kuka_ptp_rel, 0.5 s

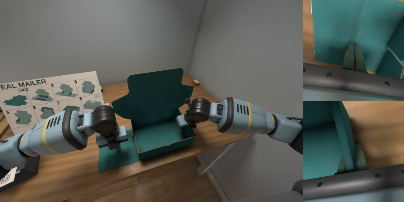R joints 91 50 -81 111 56 -74 54, 524 -225 823, 33 5 -94, 16 -99 1, 9. L joints 92 31 -80 110 69 -94 84, 444 111 833, 2 0 -100, 14 -99 0, 0. Torso joints 413. Base. Head -8 42. Camera 192 -11 1327, 74 -10 -67, -14 -99 0

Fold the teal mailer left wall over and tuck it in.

R: PTP_REL {A1 -0.19, A2 -0.08, A3 -0.11, A4 -0.23, A5 -0.07, A6 0.20, A7 -0.05}
R: GRIP(6.8)
L: PTP_REL {A1 -2.07, A2 15.97, A3 1.18, A4 3.47, A5 1.79, A6 4.71, A7 -11.55}
L: GRIP(5.2)
SET_torso({t1 1.2})
